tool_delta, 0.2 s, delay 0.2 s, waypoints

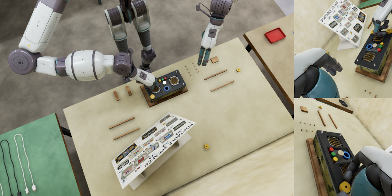R -15 1112 441, 0 100 0, 93 0 -36, 15, tips 24 34 133, 26 83 135, 9 55 92. L 288 993 587, 1 100 0, 19 0 98, 119, tips 21 14 152, 29 -129 154, 6 -130 155. Base. Camera 1185, -1 95 31, 100 1 0

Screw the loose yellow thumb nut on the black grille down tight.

R498500498500500500499t500500499i500500500m500500500 L500500500500500499500t500500500i500500500m500500500 B500500500
